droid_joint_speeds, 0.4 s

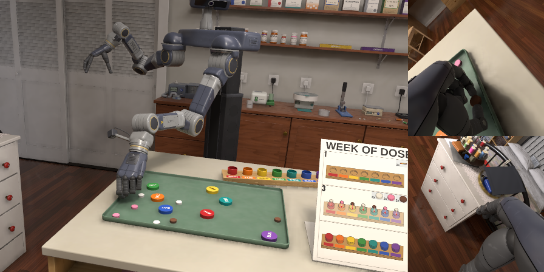R joints 80 78 -53 115 68 -100 36, 420 -370 1100, 0 0 -100, 97 -26 0, 96, tips 15 -12 123, 21 106 124, 4 106 125, -13 107 122, -28 104 102. L joints 17 44 12 52 -20 -61 19, 625 469 811, 0 0 -100, -72 -69 0, 6, tips 18 -31 106, 18 -61 107, 7 -43 71, -10 -40 63, -21 -39 57. Torso joints 576. Base. Camera 1013 1368 1290, -57 -77 -27, -81 58 7

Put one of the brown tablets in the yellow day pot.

[0.00, 0.00, 0.00, 0.00, 0.00, 0.00, 0.00, 0.00, 0.000, 0.000, 0.000, 0.000, 0.000, 0.000, 0.000, 0.000, 0.000, 0.000, 0.000, 0.000, 0.000, 0.000, 0.000, 0.04, -0.35, 0.07, 0.88, 0.11, -0.49, -0.23, 0.96, 0.000, 0.003, 0.003, 0.000, -0.003, -0.001, 0.000, -0.003, -0.007, 0.000, -0.002, -0.006, -0.002, -0.003, -0.003, 0.000, 0.000, 0.000, 0.000]
